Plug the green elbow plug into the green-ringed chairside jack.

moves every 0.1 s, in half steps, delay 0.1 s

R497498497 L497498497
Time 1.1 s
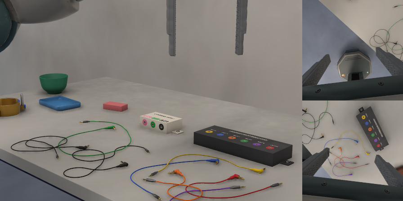C514 R525539506500600500600500508128e537463422 L384521544500600500600500508128e309466506

R500498497
R501498496500502500500
R504500495502506501500
R508504494500512503500e508518496
R512506492502516504500e512528494
R515510491501520506500e516536493 L500498497
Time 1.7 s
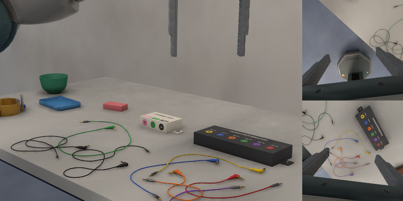C514 R527539506499600500600501503128e537464421 L384521544500600500600500508128e309466506

R518514491501524506500e518540494
R519520490501530508500e519546492
R519524490500534510500e521554494
R518528491498536512500e521562496
R517532495497538510500e521568499
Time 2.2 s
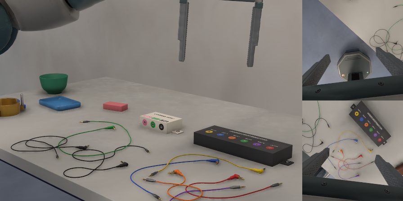C514 R531544504493600501598507483128e541472418 L384521544500600500600500507128e309466506

R514536499496538512500e521572506
R509538502496540512500e520576511
R504540508494540513500e519582515
R498542512491540514500e515578525
R492542519490540512500e513582531
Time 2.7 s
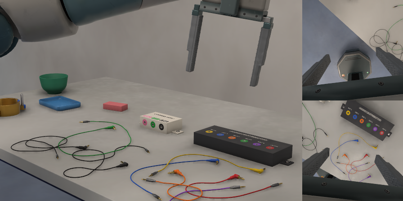C514 R533552505484599502588515455128e545486418 L384521544500600500600500507128e309466506

R487540523488540511500e510578539
R480538530488538511500e506574546
R475534534487536510500e504568555
R471528538487534507500e498562560
R469522542488532506500e495554563
